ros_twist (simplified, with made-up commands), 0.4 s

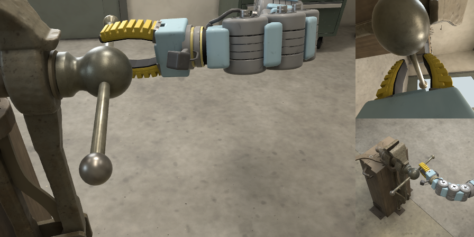R 325 -572 736, -62 -78 -12, -3 -12 99, 41. Base. Camera 816 -730 977, -69 41 -60, 51 86 0

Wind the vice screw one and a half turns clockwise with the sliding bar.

twist: {linear: {x: 0.084, y: 0.114, z: 0.000}, angular: {x: 0.75, y: 1.12, z: 0.25}}
gripper: {position: 0.045}
cmd_vel: {linear: {x: 0.000, y: 0.000}, angular: {z: 0.000}}
